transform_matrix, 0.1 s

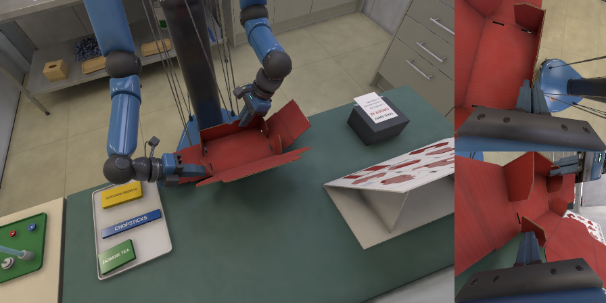R 542 -136 875, 3 84 -54, 1 54 84, 0. L 413 46 872, -5 -48 -88, -100 1 5, 7. Base. Camera 931 -118 1514, -55 10 -83, 32 94 -10
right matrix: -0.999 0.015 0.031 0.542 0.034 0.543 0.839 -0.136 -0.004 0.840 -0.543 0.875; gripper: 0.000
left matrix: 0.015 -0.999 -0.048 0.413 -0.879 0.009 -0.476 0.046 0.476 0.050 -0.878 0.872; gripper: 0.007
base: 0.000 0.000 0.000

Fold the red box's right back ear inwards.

right matrix: -1.000 0.003 0.007 0.534 0.008 0.505 0.863 -0.108 -0.001 0.863 -0.505 0.877
left matrix: 0.019 -0.999 -0.048 0.413 -0.881 0.006 -0.473 0.046 0.473 0.051 -0.880 0.871; gripper: 0.000
